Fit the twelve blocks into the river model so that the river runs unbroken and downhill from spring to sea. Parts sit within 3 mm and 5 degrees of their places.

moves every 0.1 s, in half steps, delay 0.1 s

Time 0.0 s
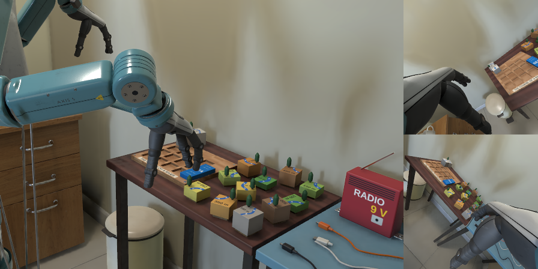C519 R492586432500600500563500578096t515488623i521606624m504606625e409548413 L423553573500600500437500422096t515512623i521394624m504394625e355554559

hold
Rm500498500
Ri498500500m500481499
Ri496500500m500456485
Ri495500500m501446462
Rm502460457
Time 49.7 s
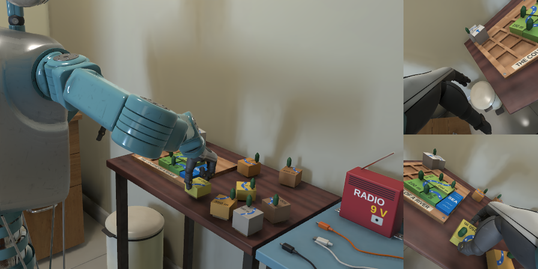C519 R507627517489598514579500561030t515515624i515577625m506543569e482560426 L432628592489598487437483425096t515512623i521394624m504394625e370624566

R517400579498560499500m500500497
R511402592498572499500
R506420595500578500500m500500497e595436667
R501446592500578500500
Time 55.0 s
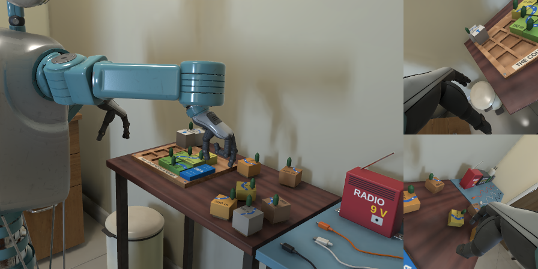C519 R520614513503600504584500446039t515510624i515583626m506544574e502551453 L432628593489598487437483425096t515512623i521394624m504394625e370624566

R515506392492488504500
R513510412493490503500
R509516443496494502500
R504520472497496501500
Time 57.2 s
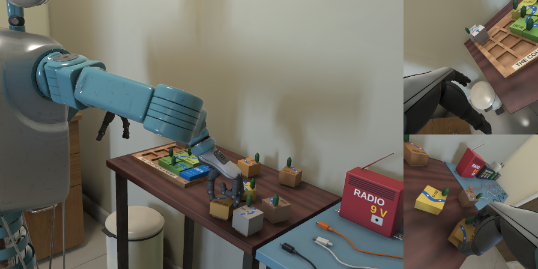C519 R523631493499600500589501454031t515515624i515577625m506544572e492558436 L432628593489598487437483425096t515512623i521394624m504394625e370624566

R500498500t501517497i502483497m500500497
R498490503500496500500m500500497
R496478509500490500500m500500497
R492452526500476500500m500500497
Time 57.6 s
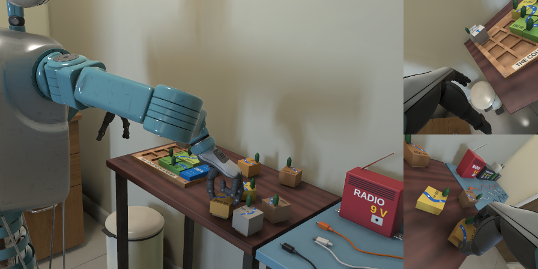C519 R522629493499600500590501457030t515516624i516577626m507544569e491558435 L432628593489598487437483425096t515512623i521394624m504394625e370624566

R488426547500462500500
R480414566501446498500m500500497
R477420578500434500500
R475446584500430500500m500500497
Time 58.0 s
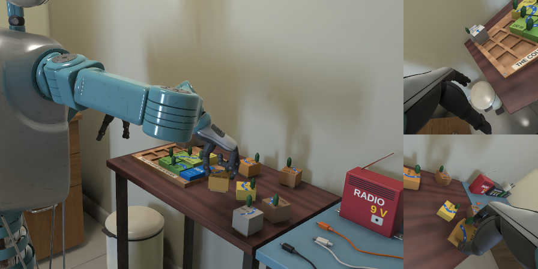C519 R519613506500600500600500492030t515516624i516577626m507544565e491557435 L432628593489598487437483425096t515512623i521394624m504394625e370624566

R476470587500428500500
R474488586500426500500
R472498585502426501500m500501499
R471502584502428501500
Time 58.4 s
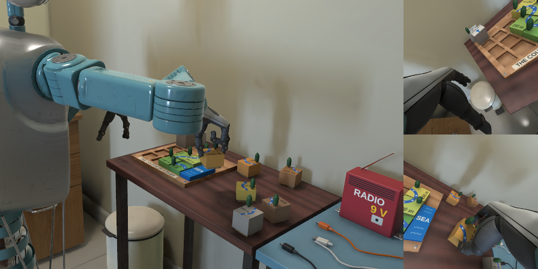C519 R513609524500600499590501544030t515516624i516577626m507544563e495555440 L432628593489598487437483425096t515512623i521394624m504394625e370624566

R471500587503428499500
R473500588503426499500e525484546
R472502585500426500500e526480551
R474500586500428500500e527478564
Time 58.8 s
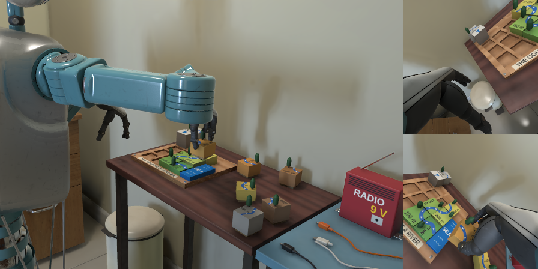C519 R507609543500600500554500584030t515516624i516577626m507545563e500552450 L432628593489599487437483425096t515512623i521394624m504394625e370624566

R474502586502428501500
R474500586502426501500
R474500586502426501500
R474500586500428500500
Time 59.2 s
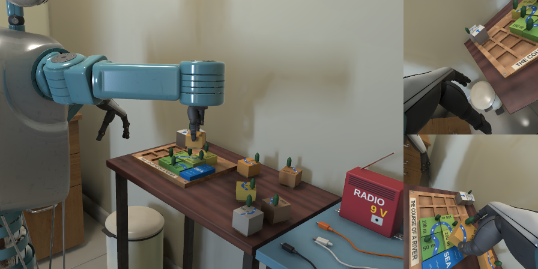C519 R501609561499600499504501600030t515516624i516577626m507545563e506548466 L432628593489599487437483425096t515512623i521394624m504394625e370624566

R475500584501428498500
R475500584501428498500
R473502583502430501500
R476512573502438501500e490522604
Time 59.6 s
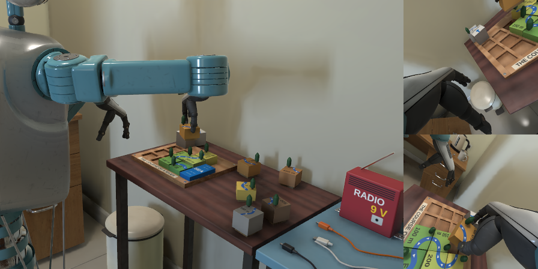C519 R496609579500600499454501589030t515516624i516577626m507545563e507551489 L432628593489599487437483425096t515512623i521394624m504394625e370624566

R479522556503450499500
R488526533503468499500
R494524516501484498500
R500514507
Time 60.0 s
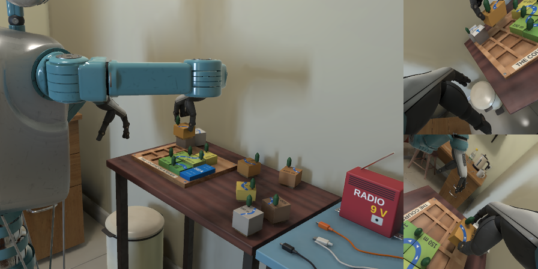C519 R493614587500600500433500574030t515516624i516577626m507545563e505555502 L432628593489598487437483425096t515512623i521394624m504394625e370624566

hold
hold
hold
R501504498
R501510498
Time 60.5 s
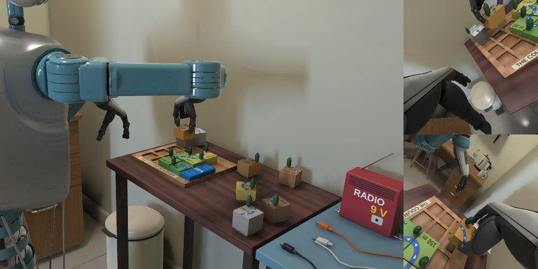C519 R493615588500600500432500574030t515516624i516577626m507545563e505556502 L432628593489598487437483425096t515512623i521394624m504394625e370624566

R501522498
R503530499
R500534500499500502500
R500534500
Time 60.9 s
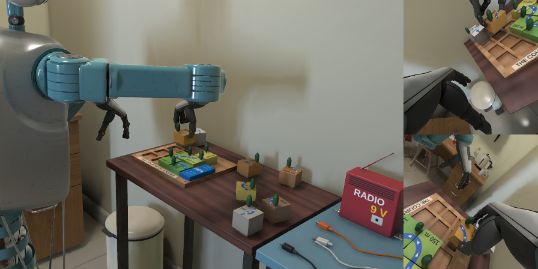C519 R494621588500600500432500574030t515516624i516577626m507545563e505559503 L432628593489598487437483425096t515512623i521394624m504394625e370624566

R500528500
R500522500t502516498i501483497
R502516501
R503514499
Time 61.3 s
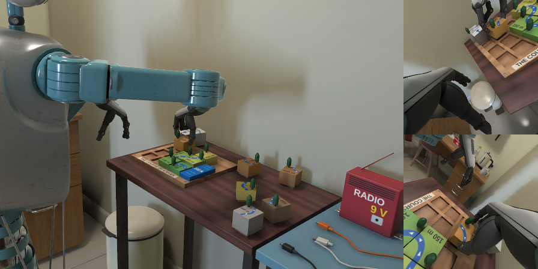C519 R494626588500600500432500574031t516515624i515577626m507545563e504562504 L432628593489598487437483425096t515512623i521394624m504394625e370624566

R503512499
R501512498e499500502
R500512500e499498502
R500510500
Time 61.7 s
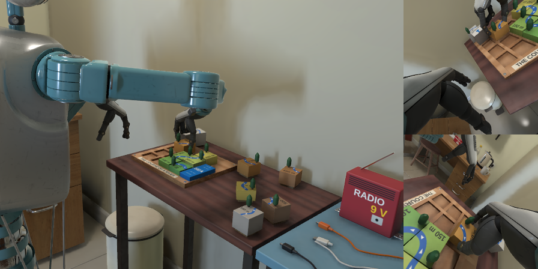C519 R494629587500600500432500574031t516515624i515577626m507545563e504562504 L432628593489599487437483425096t515512623i521394624m504394625e370624566

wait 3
Rt500508499i501491499
R500498500t501500500i500499500
Rt500499500i500501500
Rt500499500i500502500
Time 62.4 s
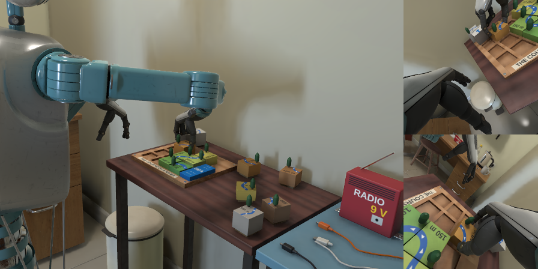C519 R494629587500600500432500574033t516514624i515578626m507545563e504563504 L432628593489598487437483425096t515512623i521394624m504394625e370624566

Rt500498500i500502500
Rt500498500i500502500
Rt500496500i500504500m500499504
Rt499498500m500499506
R500498500m500500506
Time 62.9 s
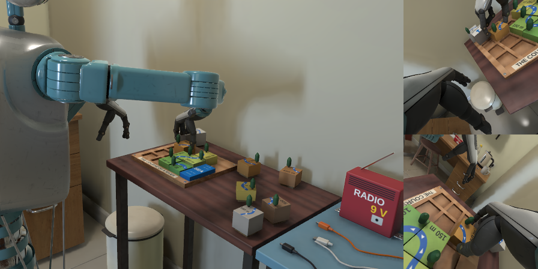C519 R494629587500600500432500574038t516511624i515582626m507544565e504563504 L432628593489598487437483425096t515512623i521394624m504394625e370624566

R500490500m500500506
R500476500m500500505
R501448498m500499504
R503424495
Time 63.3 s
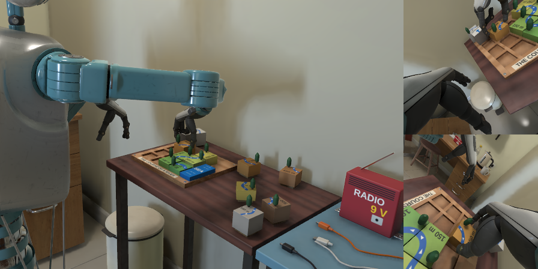C519 R494626587500600500432500574039t515510624i515583626m507544572e504560503 L432628593489598487437483425096t515512623i521394624m504394625e370624566

R512426482500494500500
R523444465500488500500e508472474
R542470437500480500500e510486456
R556490412500472500500e511500447
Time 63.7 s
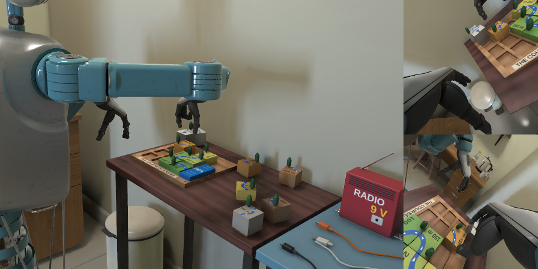C519 R498612582500600500428500570038t515510624i515583626m507543574e506555497 L432628593489598487437483425096t515512623i521394624m504394625e370624566

R566500397500468500500e509506443
R571502391499466502500e506504448
R571500386497464501500e502502453
R571502386498464499500e502502461
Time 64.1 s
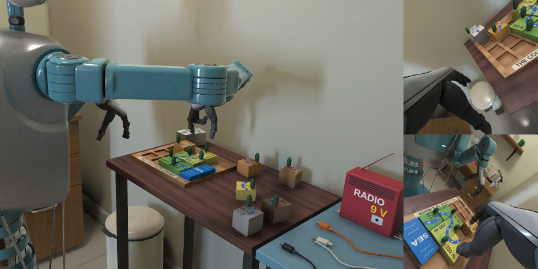C519 R511611560499600501414499551038t515510624i515583626m507543574e508556485 L432628593489598487437483425096t515512623i521394624m504394625e370624566

R573502387498464499500e499502466
R573502387498464499500e499500476
R572502389498464499500e500500486
R571506391498466499500e500502493
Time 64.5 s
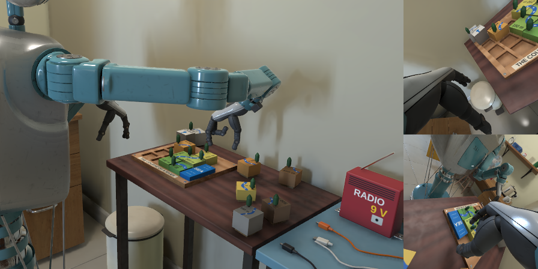C519 R526611536500600501404500527038t515510624i515583626m507543574e508556479 L432628593489598487437483425096t515512623i521394624m504394625e370624566

R562520404498470499500e502508504
R549534422497474501500e498514513
R532538452498484499500e502514516
R517530475498492499500
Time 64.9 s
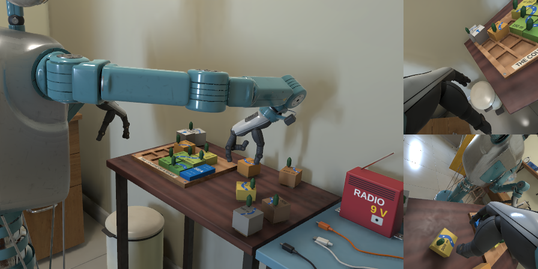C519 R538616518499600501400499507038t515510624i515583626m507543574e508558480 L432628593489598487437483425096t515512623i521394624m504394625e370624566

R507518490
R502506497498498499500
hold
hold
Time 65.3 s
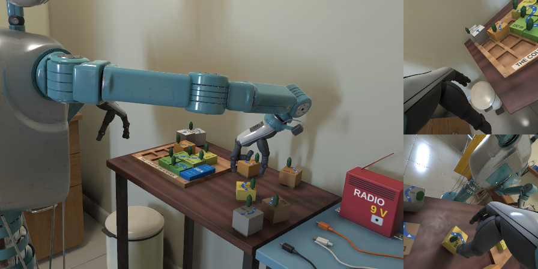C519 R539619515500600500400500505038t515510624i515583626m507543574e508559481 L432628593489598487437483425096t515512623i521394624m504394625e370624566

R501504503
R501512503
R500526500
R500540500
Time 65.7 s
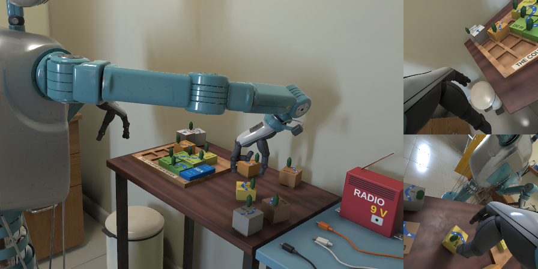C519 R539621516500600500400500505038t515510624i515583626m507543574e507560482 L432628593489598487437483425096t515512623i521394624m504394625e370624566

R500548500498500499500
R500546500t500502500i500498500
R500532500t500505500i500496500
R500516500i500496500
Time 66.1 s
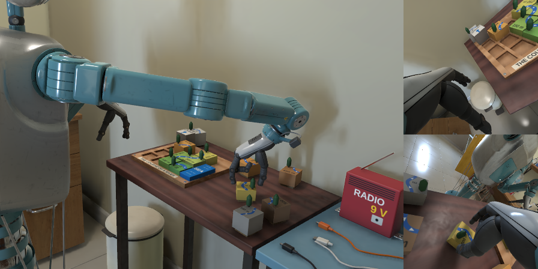C519 R539630516500600499400500505037t515511624i515582626m507543574e507565484 L432628593489598487437483425096t515512623i521394624m504394625e370624566

R500506500t500504500i500495500
Rt500504500i500495500
Rt500501500i500498500
Rt501507499i501492499m500500499
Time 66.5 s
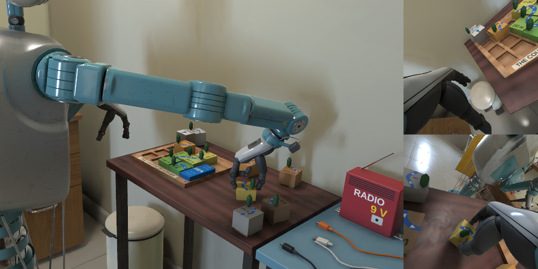C519 R539631516500600499400500505030t515515624i515578625m507543573e507565485 L432628593489598487437483425096t515512623i521394624m504394625e370624566

Rt501514498i501487498m500500497
Rt501516498i502485498
R500498500500502500500t501517497i502483497m500500497
R498490503500504500500m500500497
R493478510500510500500m500500497
R487450523500524500500m500500497
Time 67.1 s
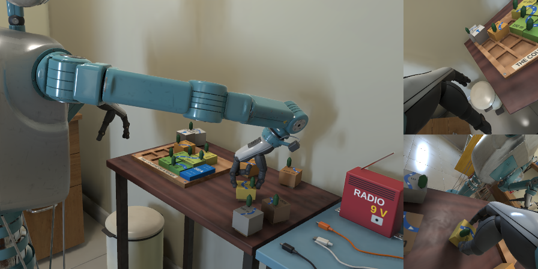C519 R539629517500600499400500508029t515516624i515577625m507543569e507564483 L432628593489598487437483425096t515512623i521394624m504394625e370624566

R477422538502542501500
R469404554502558501500m500500497e499456440
R462404564500568500500e495458439
R459424569502574501500e494470443
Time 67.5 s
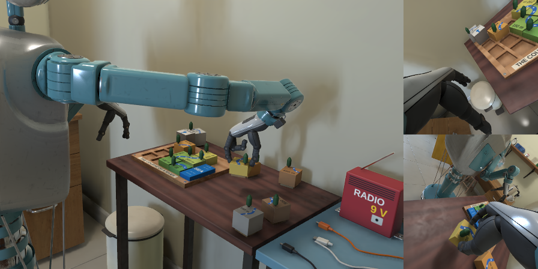C519 R533611527501600499411501545029t515516624i515577625m507543565e507556471 L432628593489598487437483425096t515512623i521394624m504394625e370624566

R458448570502576501500m500501498
R459474572502576501500
R459490572502576501500
R461498570502576501500
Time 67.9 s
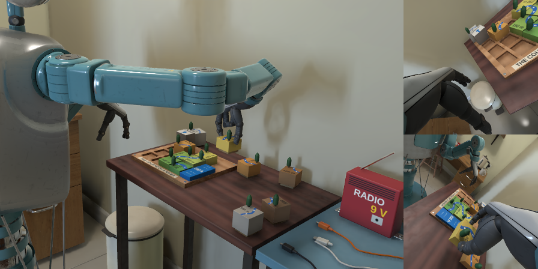C519 R524604542500600499448501585030t515516624i515577625m507544563e505553462 L432628593489598487437483425096t515512623i521394624m504394625e370624566

R461500570502576501500
R462500568503574499500e501488503
R460502567503570499500e503480517
R461500565502568501500
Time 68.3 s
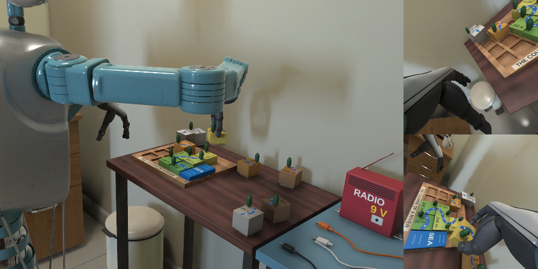C519 R516604556500600499498501600030t515516624i515577625m507544563e505551462 L432628593489598487437483425096t515512623i521394624m504394625e370624566

R461500565502568501500
R461502565500572500500
R462500568500574500500
R464508565503568499500
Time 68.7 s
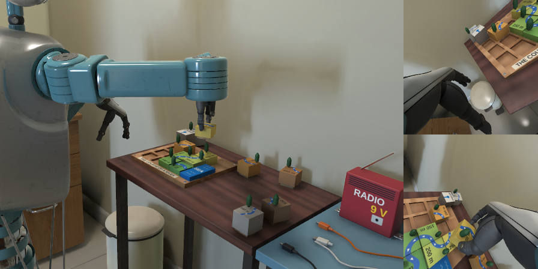C519 R508604570499600499547501588030t515516624i515577625m507544563e507548477 L432628593489598487437483425096t515512623i521394624m504394625e370623566

R471526555503558499500
R480548537503542499500e496512574
R488564521500524500500
R494560508500512500500
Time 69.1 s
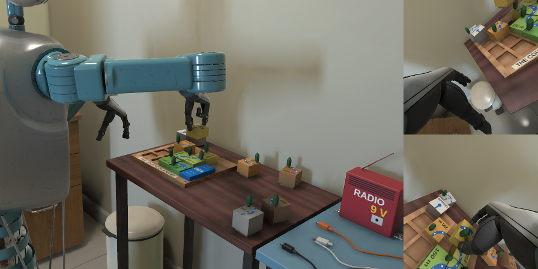C519 R503613579500600500572500569030t515516624i515577625m507544563e507550492 L432628593489598487437483425096t515512623i521394624m504394625e370624566

R499540502
R500520500
hold
hold
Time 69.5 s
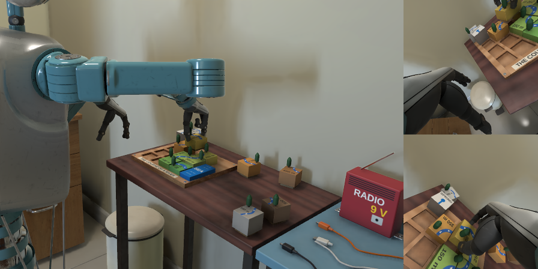C519 R503619579500600500574500567030t515516624i515577625m507544563e507553494 L432628593489599487437483425096t515512623i521394624m504394625e370624566

hold
R499502497
R499504497
R499508497
R498510499500498500500
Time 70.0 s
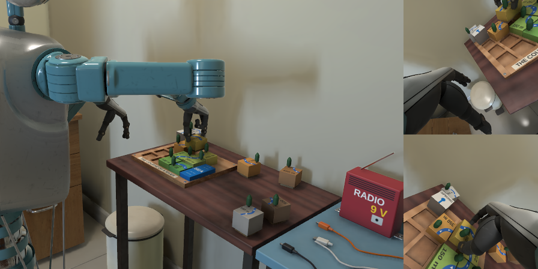C519 R503620579500600500574500568030t515516624i515577625m507544563e507554493 L432628593489598487437483425096t515512623i521394624m504394625e370624566

R500510500
R500510500
R500512500
R500512500
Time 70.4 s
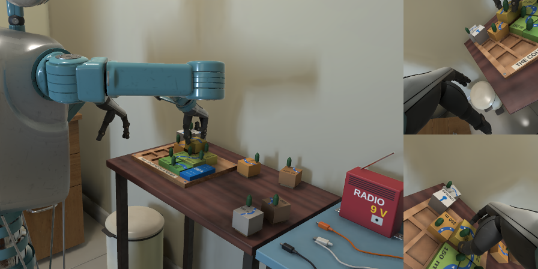C519 R503622579500600500573500568030t515516624i515577625m507544563e507555494 L432628593489598487437483425096t515512623i521394624m504394625e370624566

R500512500
R500512500
R500512500
R500510500
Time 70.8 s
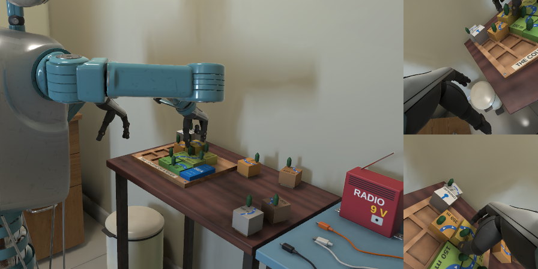C519 R503625579500600500573500568030t515516624i515577625m507544563e507556494 L432628593489598487437483425096t515512623i521394624m504394625e370624566

R498510499
R498510499
R498512499
R498512499
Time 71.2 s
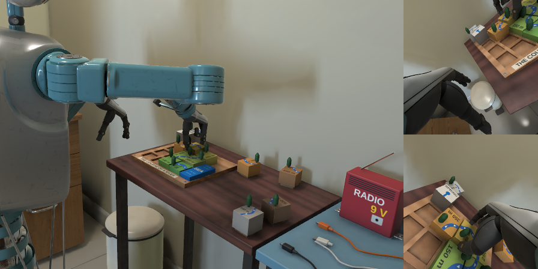C519 R503627578500600500573500568030t515516624i515577625m507544563e507558494 L432628593489598487437483425096t515512623i521394624m504394625e370624566

R500510500
R500508500
R500506500
hold
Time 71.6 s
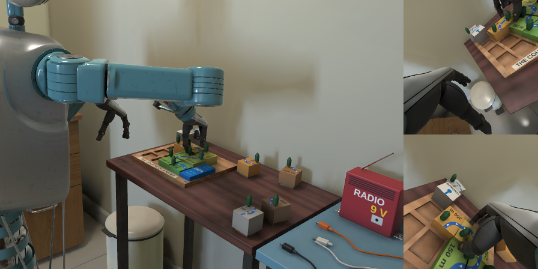C519 R503629578500600500573500568030t515516624i515577625m507544563e507559494 L432628593489598487437483425096t515512623i521394624m504394625e370624566

Rt502516498m500501499
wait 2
Rt501508499i500492499
R500500500t499500500i500500501m500499501
Rt500499500i500501500
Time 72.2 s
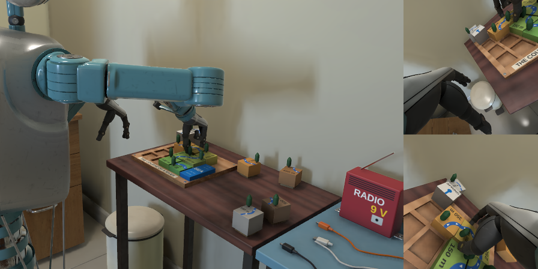C519 R503629578500600500573500568031t515515624i515579626m507545563e507559494 L432628593489598487437483425096t515512623i521394624m504394625e370624566

Rt500498500i501501500
Rt500498500i500501500
Rt500497500i500502500
Rt500496500i500504500m500500504
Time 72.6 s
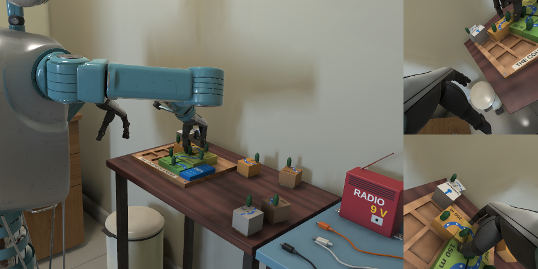C519 R503629578500600500573500568035t515513624i515580626m507544563e507559494 L432628593489598487437483425096t515512623i521394624m504394625e370624566

Rt500496500m500500506
R500498500t500498500m500499507e499492504
R500488500m500500506
R500472500m500500505
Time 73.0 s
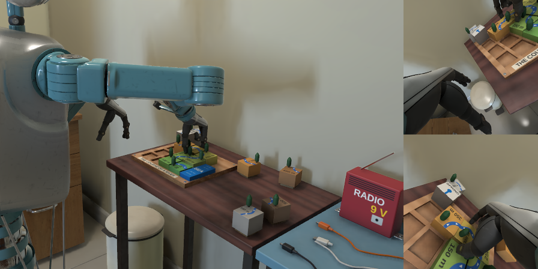C519 R503628578500600500573500568039t515510624i516584626m507543571e507557494 L432628593489598487437483425096t515512623i521394624m504394625e370624566

R503450499
R509434497498502499500
R529446486493504496500
R553470475491504492500
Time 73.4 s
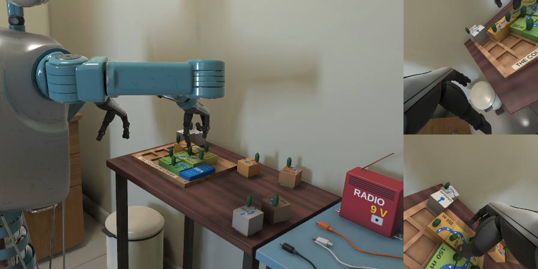C519 R505617577501600498574500567039t515510624i516584626m507544574e507552492 L432628593489598487437483425096t515512623i521394624m504394625e370624566

R583490462486506488500e502484475
R604498452481508485500e501486477
R615500447481510482500e501490477
R615502447481510482500e501496484
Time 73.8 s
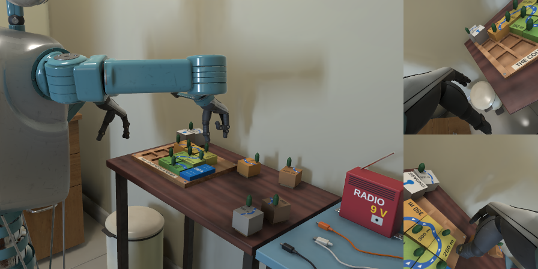C519 R526616567511598486578500563039t515510624i516584626m507544574e507550487 L432628593489599487437483425096t515512623i521394624m504394625e370624566

R604502452481508485500e501500491
R586502461484506487500e501500496
R555506475489504491500
R528512487
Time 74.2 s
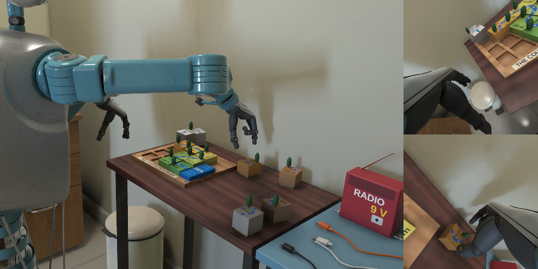C519 R544616558518595475581500559039t515510624i516584626m507544574e507550485 L432628593489598487437483425096t515512623i521394624m504394625e370624566

R509510497498502499500
hold
hold
R500506500
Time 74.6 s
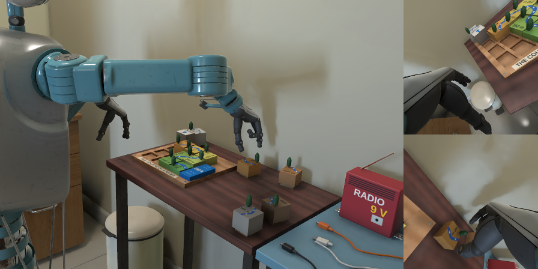C519 R546617557519595474581500559039t515510624i516584626m507544574e507550486 L432628593489598487437483425096t515512623i521394624m504394625e370624566

R500514500
R500528500
R500540500498498499500
R500550500
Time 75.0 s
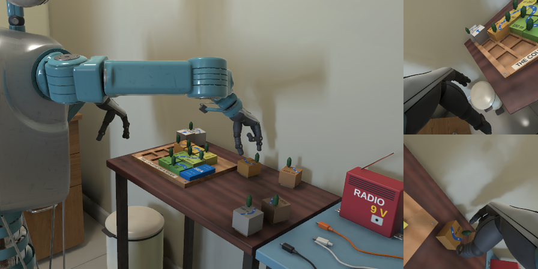C519 R546623557519595473581500559039t515510624i516584626m507544574e508553487 L432628593489598487437483425096t515512623i521394624m504394625e370624566

R501548498t500503500i500499499
R500534500t500505500i500496499
R500518500i500495500
R500508500t500504500i500495500
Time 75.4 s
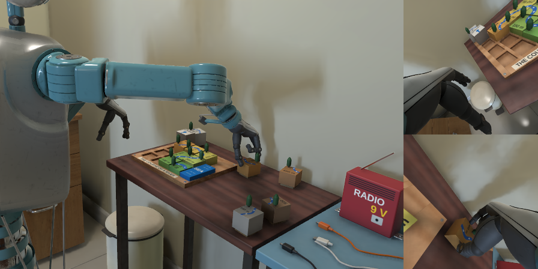C519 R546630557519594473581500559034t515513624i516580625m507544574e507557488 L432628593489598487437483425096t515512623i521394624m504394625e370624566

Rt500504500i500495500
Rt500501500i500498500
Rt500507499i500493499m500500498
Rt501513498i501487498m500500497
Rt501515498i501485498m500500497
R497498501t501516498i501483498m500500497
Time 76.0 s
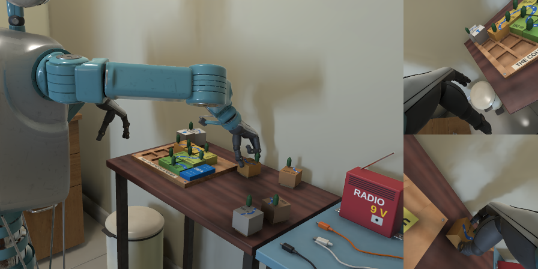C519 R546631557519594473581500559030t515516624i515577625m507544571e507557488 L432628593489598487437483425096t515512623i521394624m504394625e370624566

R493490503501504498500t501516498m500500497
R487478506501510498500m500500497
R467450514500524500500i502484497m500500497e497474522
R445424521500540500500e494462542
